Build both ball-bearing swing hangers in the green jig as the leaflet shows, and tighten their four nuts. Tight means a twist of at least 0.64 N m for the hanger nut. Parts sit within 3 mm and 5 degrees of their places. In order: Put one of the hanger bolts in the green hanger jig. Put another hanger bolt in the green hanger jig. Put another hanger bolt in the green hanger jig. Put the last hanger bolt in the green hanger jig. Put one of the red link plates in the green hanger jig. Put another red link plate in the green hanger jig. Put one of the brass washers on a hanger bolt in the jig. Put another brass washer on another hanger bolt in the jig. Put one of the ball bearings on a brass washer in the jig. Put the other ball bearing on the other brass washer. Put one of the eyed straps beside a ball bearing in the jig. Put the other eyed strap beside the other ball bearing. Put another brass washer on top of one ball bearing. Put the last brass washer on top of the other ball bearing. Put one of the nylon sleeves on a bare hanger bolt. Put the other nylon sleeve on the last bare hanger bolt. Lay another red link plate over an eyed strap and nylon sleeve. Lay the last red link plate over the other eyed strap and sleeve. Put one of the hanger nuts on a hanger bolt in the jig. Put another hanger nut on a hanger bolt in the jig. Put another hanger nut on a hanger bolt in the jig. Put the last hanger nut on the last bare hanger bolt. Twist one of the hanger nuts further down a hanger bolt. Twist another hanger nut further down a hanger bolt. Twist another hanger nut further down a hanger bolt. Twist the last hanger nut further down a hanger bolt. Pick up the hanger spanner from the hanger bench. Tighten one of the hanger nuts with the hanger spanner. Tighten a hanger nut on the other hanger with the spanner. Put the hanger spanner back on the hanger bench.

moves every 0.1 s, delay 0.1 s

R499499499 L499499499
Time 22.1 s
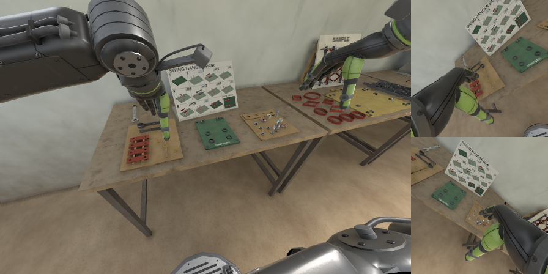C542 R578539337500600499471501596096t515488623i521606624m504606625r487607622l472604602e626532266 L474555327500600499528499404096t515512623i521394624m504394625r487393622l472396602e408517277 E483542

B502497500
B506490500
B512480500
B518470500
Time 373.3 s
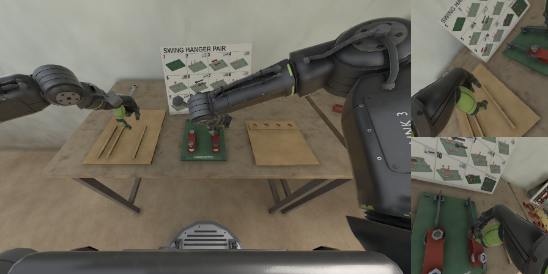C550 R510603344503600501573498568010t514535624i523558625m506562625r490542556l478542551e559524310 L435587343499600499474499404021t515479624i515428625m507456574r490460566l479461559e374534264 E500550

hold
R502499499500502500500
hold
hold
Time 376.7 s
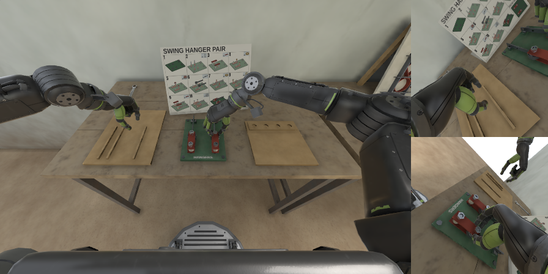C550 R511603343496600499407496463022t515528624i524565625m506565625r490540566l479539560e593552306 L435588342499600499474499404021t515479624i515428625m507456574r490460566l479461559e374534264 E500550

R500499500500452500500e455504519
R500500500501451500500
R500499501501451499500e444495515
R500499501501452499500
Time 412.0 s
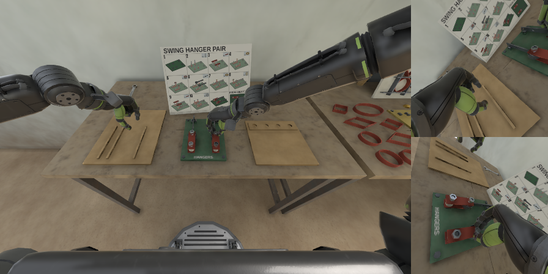C550 R511603343498600502422497563011t515535624i523560625m506562626r490542556l478542551e579504296 L435587343499600499474499404021t515479624i515428625m507456574r490460566l479461559e374534264 E500550

R501500499500521500500
R502499500501527500500
R501499500501530500500
R500499500500536501500e493517513
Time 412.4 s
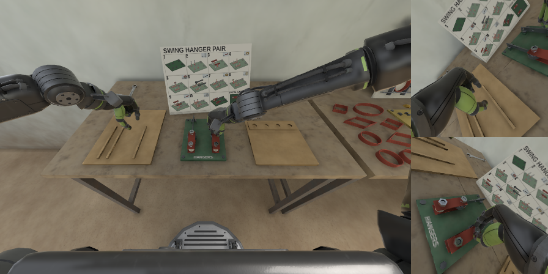C550 R511603343500600503450497587011t515535624i523560625m506562626r490542556l478542551e585513299 L435587343499600499474499404021t515479624i515428625m507456574r490460566l479461559e374534264 E500550

R500499500500542501500
R500499500500546500500
R500499501500547499500
R500499501500547500500e464517516
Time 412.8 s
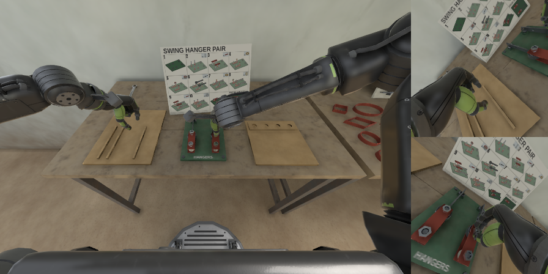C550 R511603343502600503523497597011t515535624i523560625m506561626r490542556l478542551e573517305 L435587343499600499474499404021t515479624i515428625m507456574r490460566l479461559e374534264 E500550

R501499501500548500500e470530518
R502500500500548500500
R501500500500544500500
R500500499499528499500
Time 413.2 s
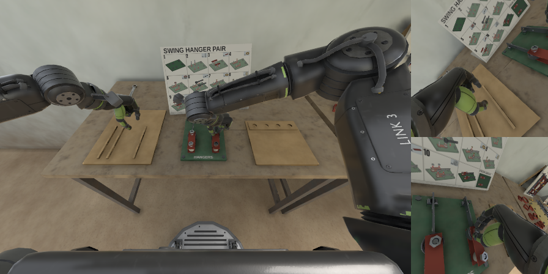C550 R511603343503600501575497566010t515535624i523560625m506560625r490542556l478542551e560526311 L435587343499600499474499404021t515479624i515428625m507456574r490460566l479461559e374534264 E500550

R501500499
R502500499500501500500
hold
Rt499508498i500499500r500501499
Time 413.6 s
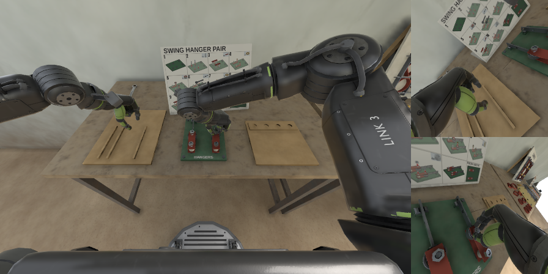C550 R511603343503600501580497560010t515535624i523560625m506560625r490542556l478542551e558527312 L435587343499600499474499404021t515479624i515428625m507456574r490460566l479461559e374534265 E500550

hold
Rt499506498m500497498
Rt500502500m500499500r500499500
Rt501499500i500501500m500501500
Rt501497500i500504500m500503500
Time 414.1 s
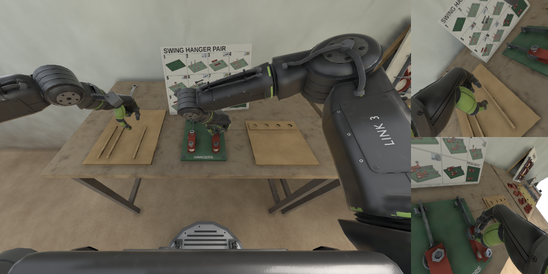C550 R511603343504600500580497560012t515534625i523560625m506561625r490542556l478542551e558527311 L435587343499600499474499404021t515479624i515428625m507456574r490460566l479461559e375534265 E500550

Rt500496500i500506500m500505500
hold
Ri499500500
Rt500498499i500498500
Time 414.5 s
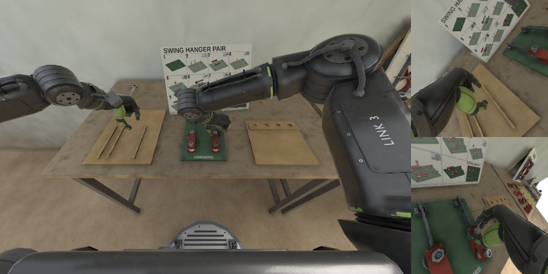C550 R511603343503600500580497560020t515530625i523565625m506565625r490542556l478542551e558527311 L435587343499600499474499404021t515479624i515428625m507456574r490460566l479461559e374534264 E500550

R500498499500497500500
R500498499500480500500t500497500r500500501l500500501
R499498498500462500500t500498500i500501500r500500503l500499501e526490495
R501498497500454501500t500499500i500502500r500499503l500498503
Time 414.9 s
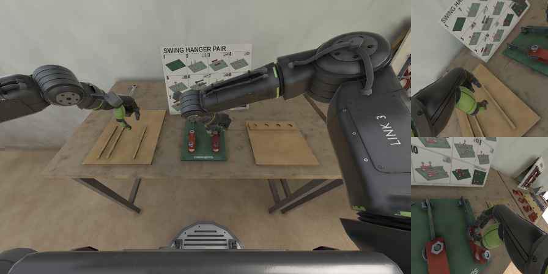C550 R510603343503600501559497580022t515528624i523563625m506566625r490542557l478542552e564525310 L435587342500600499474499404021t515479624i515428625m507456574r490460566l479461559e375534264 E500550

R501498497500453501500r500498507l501498506e541493490
R502499498500453500500m501500500r500500504l501499504
R501499498500453500500i500501501r500500503
R502499499500452501500r500500502l500500502e542504485
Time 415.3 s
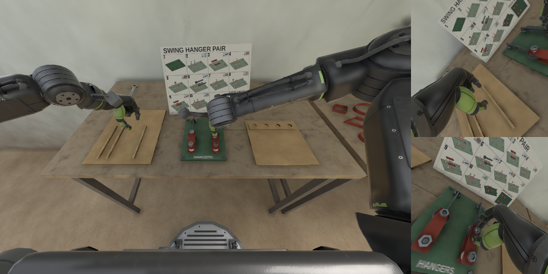C550 R510602343501600502492498600023t515528624i523565625m506566625r490541562l478540556e583524306 L435587343499600499474499404021t515479624i515428625m507456574r490460566l479461559e374534264 E500550

R502499499500454501500r500500502
R502498499500460501500r500500502e524499487
R502499499500466501500r500500502l500500501e513492489
R502499500500469501500
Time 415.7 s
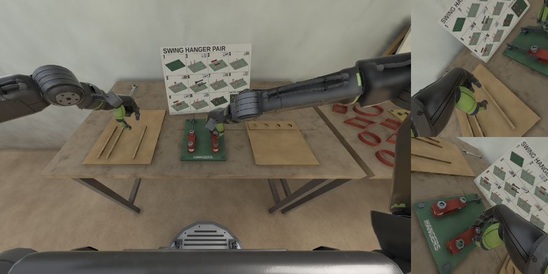C550 R510603342499600502431498573023t515528624i523566626m507566625r490541565l478540558e593523300 L435587343499600499474499404021t515479624i515428625m507456574r490460566l479461559e374534264 E500550

R502499501500472501500
R502498501501475501500l501499501e513518500
R502499500501476500500e518537503
R502500499500474500500e515546505
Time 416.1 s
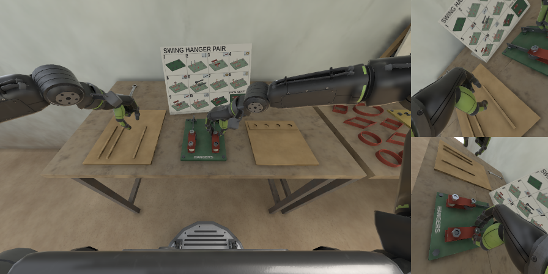C550 R511602343497600502409497542023t515528624i523566626m507566625r490541566l479539559e598530299 L435587343499600499474499404021t515479624i515428625m507456574r490460566l479461559e374534264 E500550

R502500499500469500500e507551507
R502499500500465500500e498551509
R502499500500460500500
R501499500501456500500
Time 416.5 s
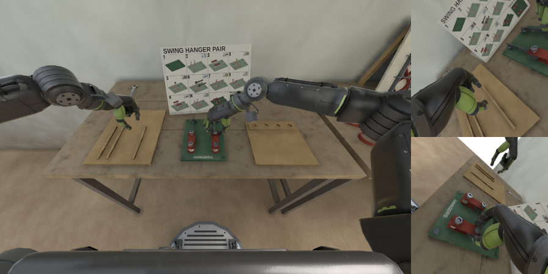C550 R511603343496600500401496488023t515528624i523566626m507566625r490541566l479539560e598550303 L435588343499600499474499404021t515479624i515428625m507456574r490460566l479461559e374534264 E500550

R500499500501452500500
R500499500500452500500e457505520
R500499501500452500500
R500499501501452499500e448496515
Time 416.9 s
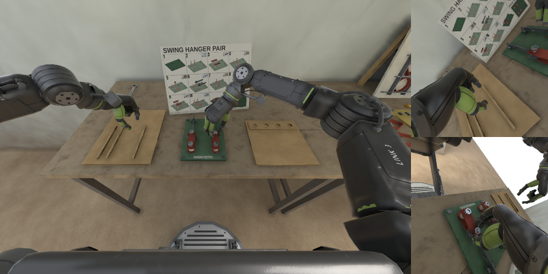C550 R511601343495600497427495432023t515528624i523566626m507566625r490541566l479539560e581552311 L435586342499600499474499404021t515479624i515428625m507456574r490460566l479461559e374533264 E500550

R500499500501452499500
R500499501501453499500e445492509
R500500501501454499500
R500498501502456498500e454485501 Le500500500
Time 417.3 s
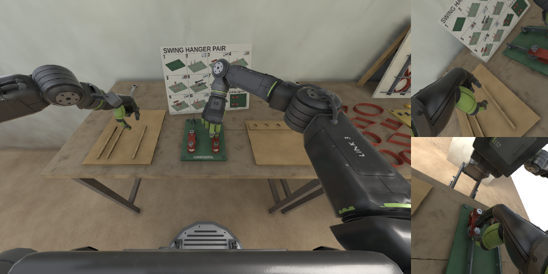C550 R511603343496600495498495400023t515528624i523566626m507566625r490541566l479539560e559551315 L435587342499600499474499404021t515479624i515428625m507456574r490460566l479461559e374534264 E500550

R501499500502463498500e463476498
R502497500501480499500
R502498500501494499500
R503500500501499499500
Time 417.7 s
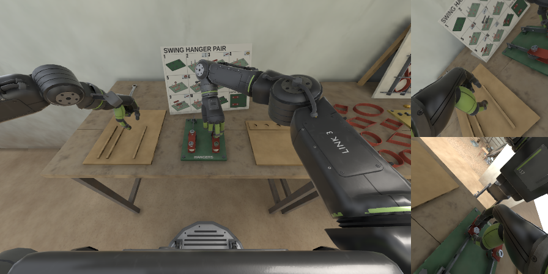C550 R511602344499600495524496403023t515528624i523566626m507566625r490541566l479539560e550545315 L435587342499600499474499404021t515479624i515428625m507456574r490460566l479461559e375533264 E500550

hold
hold
R501499499
Rt500504501i500494500m500495500
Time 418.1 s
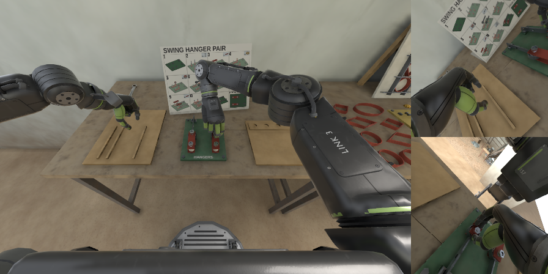C550 R511602344499600496524496403023t515528624i523566626m507566625r490541566l479539560e549545314 L435587342499600499474499404021t515479624i515428625m507456574r490460566l479461559e374533264 E500550

hold
Rt500504500m500495500
Ri500499499m500499499
R501500499500506500500m500498500
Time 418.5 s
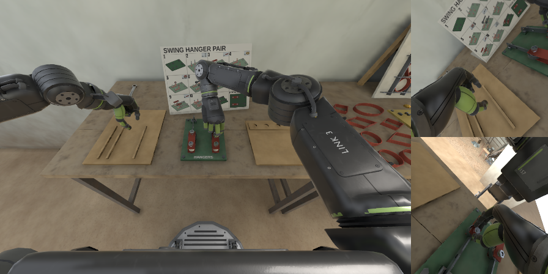C550 R511602344499600496524496403014t515532624i523560626m507562626r490541566l479539560e549545314 L435587342499600499474499404021t515479624i515428625m507456574r490460566l479461559e374533264 E500550

R502500499500524500500t500502500
R502499499500540500500m499497499e531501501
R502499498500546501500t500501500m499497499
R502498498500548501500t500503499i500499500m499495498e550494495
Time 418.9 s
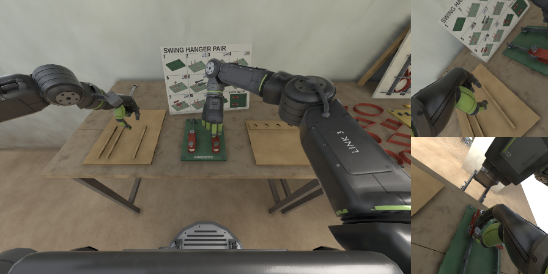C550 R511603344498600496474496403014t515533625i523561625m506562626r490541566l479539560e562545315 L435587342499600499474499404021t515479624i515428625m507456574r490460566l479461559e375533264 E500550

R502498497500548501500t501507498i500497500r500500497l500500497
R501498497500548501500l501500497
R501498497500548501500i500498499m500496498r500500497e549490484
R501498498500548501500m500495498r500500497l501501498
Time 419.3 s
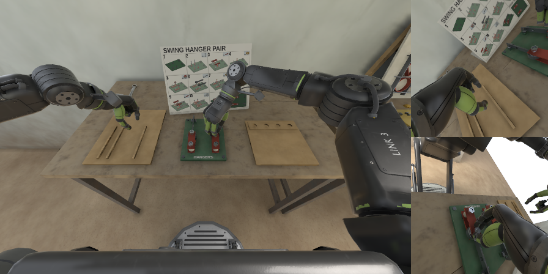C550 R511603343497600498417497445011t515535624i524559625m506561626r490540563l479539557e584542309 L435587342499600499474499404021t515479624i515428625m507456574r490460566l479461559e374534264 E500550

R500498498501548501500l500500498e538482480
R500499498501547501500r500500497l500500498e527473481
R500498497500544501500r500500497l500500498
R499499498500541501500e498454486
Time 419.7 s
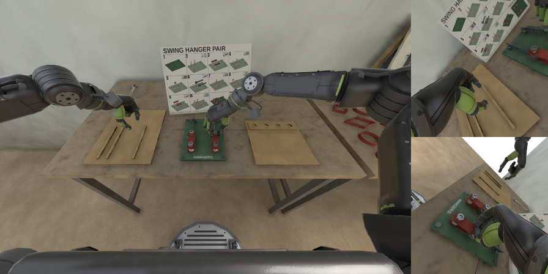C550 R511603343497600501402497519010t515535624i524559624m506561626r490540559l479540554e595530302 L435587343499600499474499404021t515479624i515428625m507456574r490460566l479461559e374534264 E500550

R499499498500529501500
R500498498500516501500t499505498r500501499l500501499
R501499499500510500500t499504499
R501499499500508500500t499502499m500496499r499502499
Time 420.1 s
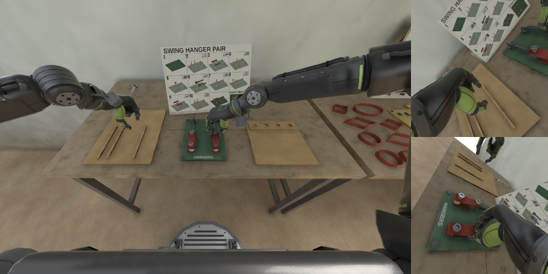C550 R511603343497600501409497541010t515535624i524559624m506561626r490541558l479540553e590517299 L435587343499600499474499404021t515479624i515428625m507456574r490460566l479461559e374534264 E500550

R501499499500507500500i500500501r500501501l500500501
R501499499501508500500
R501499499501508500500m500496499
R501499499500508500500
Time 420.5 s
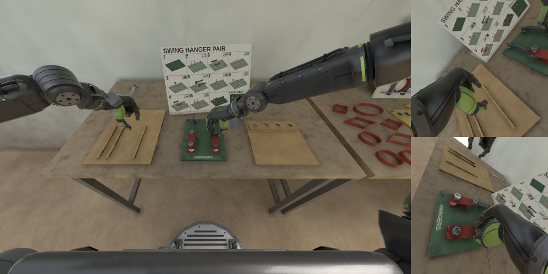C550 R511603343497600502414496551011t514534624i524559625m506561626r490542559l478540554e583508297 L435587343499600499474499404021t515479624i515428625m507456574r490460566l479461559e374534264 E500550

R502500499500508500500e485487497
R502499499500508500500e493494498
R502499499500508500500e496498499
R501500498499510500500
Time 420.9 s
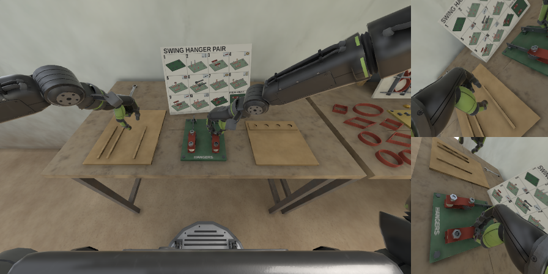C550 R511603343498600502422497563011t514534624i524559625m506562626r490542559l478540554e579504296 L435587343499600499474499404021t515479624i515428625m507456574r490460566l479461559e374533264 E500550

R501500498499517500500t501503500m500496498r500499501l501500501
R501500500500524500500
R502499501501528500500
R502499500501534500500
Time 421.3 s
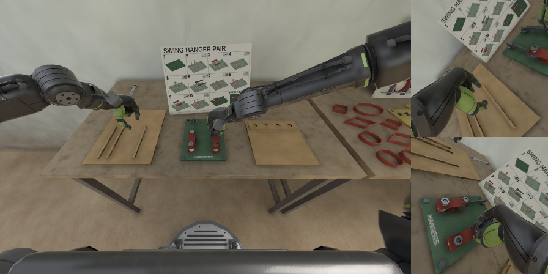C550 R511603343499600503450497586011t515534624i524559625m507561626r490541560l479540555e585512298 L435587343499600499474499404021t515479624i515428625m507456574r490460566l479461559e374534264 E500550

R500499500501542500500e488518516
R500500500500546500500t499501499i500500499m500497499
R500500500500548500500r499500501l500499501
R500500500500548500500t500501500m500499500r499500502l500499502e459509515
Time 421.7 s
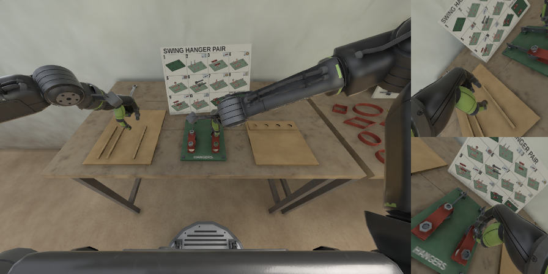C550 R511603343501600503507497600011t514533624i524560625m507559625r490541561l479540555e575517305 L435587343499600499474499404021t515479624i515428625m507456574r490460566l479461559e374534264 E500550

R499500500500548500500t501503500m500499500e467526518
R500500500500548500500t502507499i499498500m500498499r500500499l500501500
R500501500499547500500t503508498r500501498l500501498
R499500500499535500500t503507498r500501497
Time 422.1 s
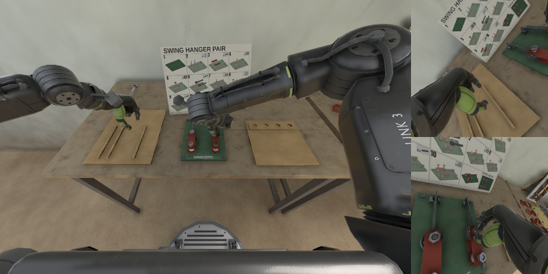C550 R511603344503600501575497566009t512534624i523559625m507557624r490541561l478540555e561526311 L435587343499600499474499404021t515479624i515428625m507456574r490460566l479461559e374533265 E500550

R500500500500516500500t504504499i500499500
R501501500500504500500t502502500m499500500r500499500
Rt502501500i500501500r500499501l501500501
Rt502501500m500500501r500499502l501499502
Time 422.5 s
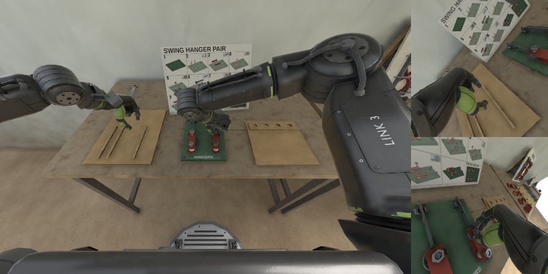C550 R511603344504600501580496559010t513533624i523559625m506558624r490541560l479540555e558527312 L435587343499600499474499404021t515479624i515428625m507456574r490460566l479461559e374533265 E500550

Rr500500502
Rt501501500r500500501l500500501
Rt499500500i500499500m500500499r500500499l500500499
Rt500498500i500502500m500503499r500500498
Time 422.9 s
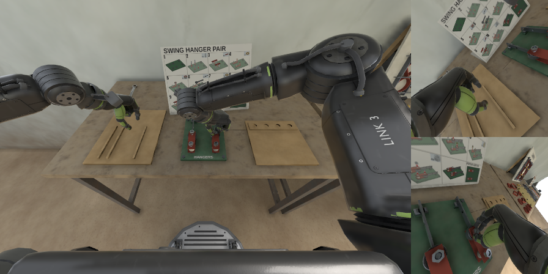C550 R511603344504600501580496559011t513532625i523560625m506558625r490541562l479540556e558527312 L435587343499600499474499404021t515479624i515428625m507456574r490460566l479461559e374533265 E500550

Rt500496500i500504500m500505500l500500499
Rt500496500m500505500l500501499
hold
Rt501498500m500502500r500500501l500500501
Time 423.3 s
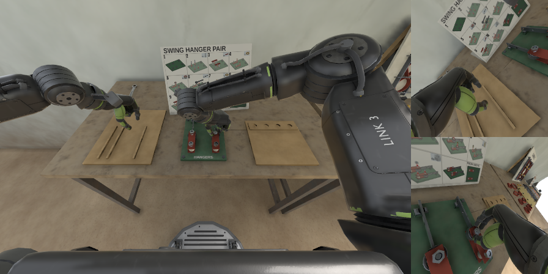C550 R511603344504600501580497560020t513528625i523564625m506563624r490541560l478540554e558527311 L435587343499600499474499404021t515479624i515428625m507456574r490460566l479461559e374533264 E500550

Ri500501501m500502501r500500502l501499502
R501492499i500501500
R501482499t501500500m500502501r500500502l501499502
R501480498500495500500r500500502l500500502
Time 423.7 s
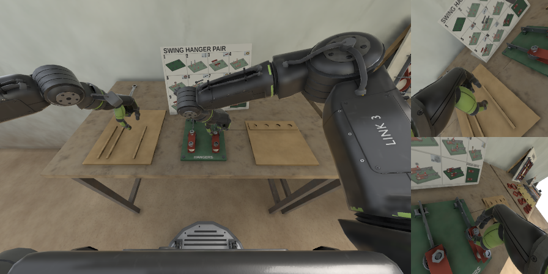C550 R511600344504600501580497560022t514528624i523565625m506565625r490541562l479539557e559525311 L435587342499600499474499404021t515479624i515428625m507456574r490460566l479461559e374534264 E500550

R501485497500487500500t501500500i500501500r500500502l500500502
R501491496500479500500r500500502l500500502
R501496495500473500500r500500502
R501498494500468501500e527494494
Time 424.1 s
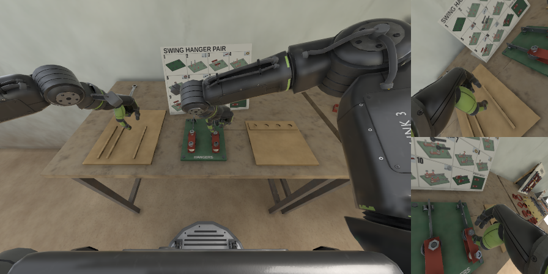C550 R511596342503600502559497580023t514528624i523565625m506565625r490541565l479539559e566522309 L435587343500600499474499404021t515479624i515428625m507456574r490460566l479461559e374533264 E500550

R501498494500466501500e531494492
R501498494500465500500e532498491
R501499494500464500500e535502490
R502498494500465501500e536504489
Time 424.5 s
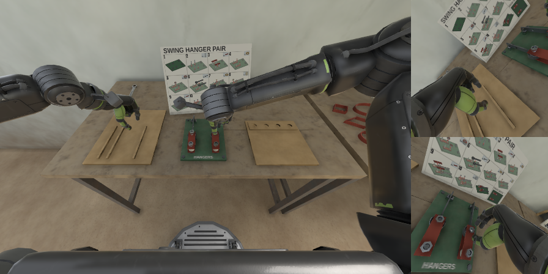C550 R511595340501600503510497599023t514528624i523565625m506565625r490541565l479539559e580520305 L435587343499600499474499404021t515479624i515428625m507456574r490460566l479461559e374533264 E500550

R502498494500465501500e535505488
R502499494500465500500e534506487
R502499494500465500500e530507487
R501499494500465500500e526508488
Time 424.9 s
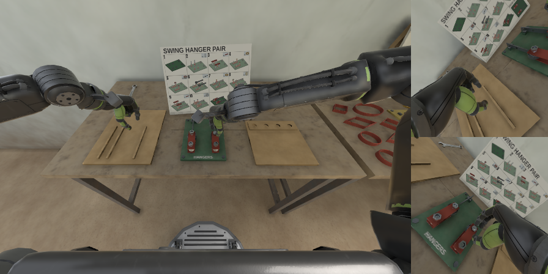C550 R511595338500600503458497591023t514528624i523565625m506565625r490541565l479539559e594523300 L435587343499600499474499404021t515479624i515428625m507456574r490460566l479461559e374534264 E500550

R502499495500465501500e521504488
R502499495500466501500e515505491
R502498496500468500500
R502499497500469500500
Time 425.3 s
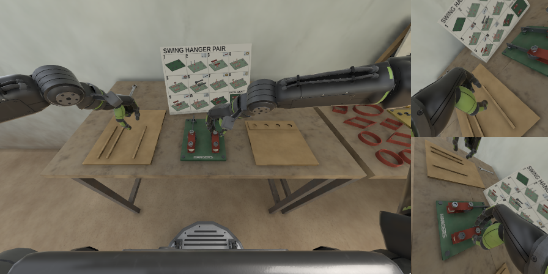C550 R511595336498600502419497559023t514528624i523565625m506565625r490541565l479539559e601525296 L435587343499600499474499404021t515479624i515428625m507456574r490460566l479461559e374534264 E500550

R501499497500468500500e509530504
R502499496500467500500
R502499495500466501500
R501499495500464501500
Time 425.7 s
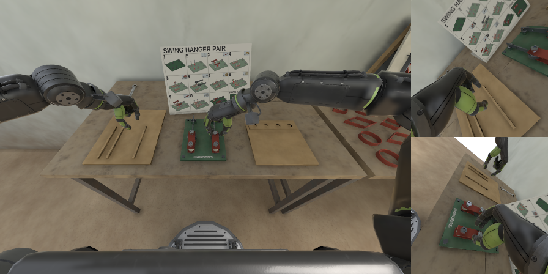C550 R511594335496600500401496514023t514528624i523565625m506565625r490541565l479539559e603538298 L435587343499600499474499404021t515479624i515428625m507456574r490460566l479461559e374534264 E500550

R501499495501463500500
R500499495501463500500e482514514
R500499495500464500500e476509516
R501499496500465500500e473506516
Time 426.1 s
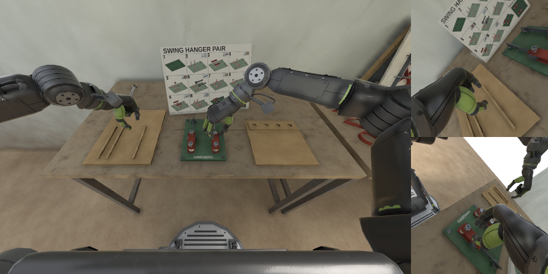C550 R511594333495600499408495460023t514528624i523565625m506565625r490541565l479539559e596545304 L435587343499600499474499404021t515479624i515428625m507456574r490460566l479461559e374534264 E500550

R501500496500465500500
R501499496501464500500
R500499496501464499500
R500500496501465499500e465497513
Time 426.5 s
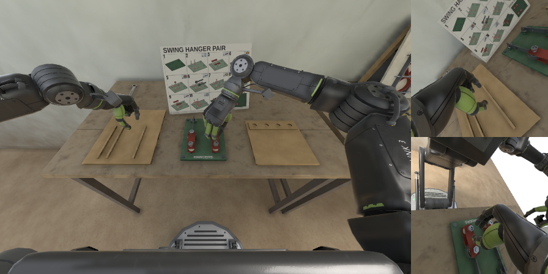C550 R511594331496600497442495419023t514528624i523565625m506565625r490541565l479539559e583547310 L435587342499600499474499404021t515479624i515428625m507456574r490460566l479461559e374533264 E500550

R500500496500465499500e467491509
R501499496500465500500
R501500496501466500500
R500500496501468499500
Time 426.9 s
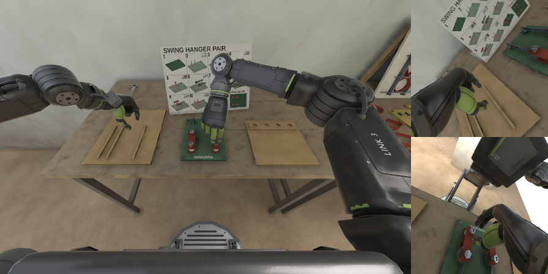C550 R511594330497600496491496401023t514528624i523565625m506565625r490541565l479539559e570545313 L435587342499600499474499404021t515479624i515428625m507456574r490460566l479461559e374534264 E500550

R500500496500474499500e477493503
R500501497500480500500e483486501
R501506498501488500500e490489500
R501511498501494500500e495498500
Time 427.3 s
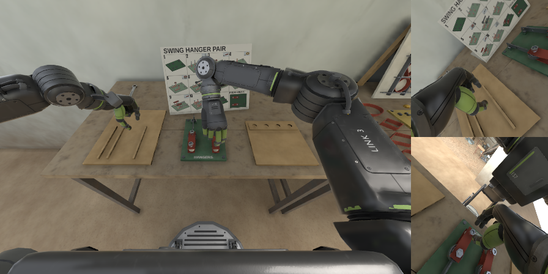C550 R511596329499600496522496403023t514528624i523565625m506565625r490541565l479539559e564542314 L435587342499600499474499404021t515479624i515428625m507456574r490460566l479461559e374534264 E500550

R501507499500497500500
hold
R501499499
hold
R501500499
R501503499
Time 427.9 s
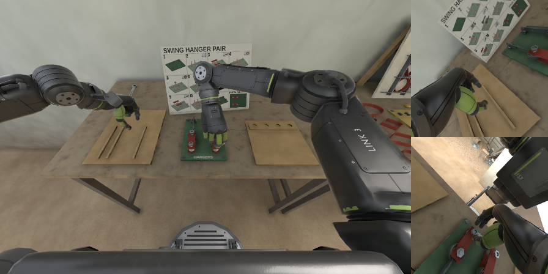C550 R511598329499600495525496403023t514528624i523565625m506565625r490541565l479539559e563542314 L435587342499600499474499404021t515479624i515428625m507456574r490460566l479461559e374533264 E500550

R501507499
R501508499
R501507499t501506500i500496500m500495500
R501504499
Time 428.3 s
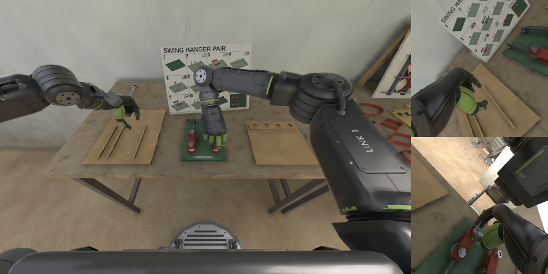C550 R511602329499600496524496403021t515528624i523565625m506565626r490541565l479539559e563544314 L435587342499600499474499404021t515479624i515428625m507456574r490460566l479461559e374533264 E500550

Rm500495500
Rt500500499i500501500m500499499
R501499499t500504499i500499500m500497499
Rr500500497l500500498
R501499499500505500500t500504499i500499500
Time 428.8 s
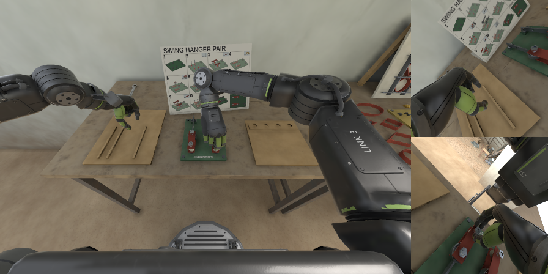C550 R511602329499600496525496403014t515533624i523562625m506562626r490541565l479539559e563545314 L435587342499600499474499404021t515479624i515428625m507456574r490460566l479461559e374534264 E500550

R501499499500522500500t500504499i500499500m500496499l501500497e515500498
R502499498500539500500i500498499r500500497
R503499498500546500500t501504499l501501498e539501493
R502499498500548501500t501505499i500497499l500501498
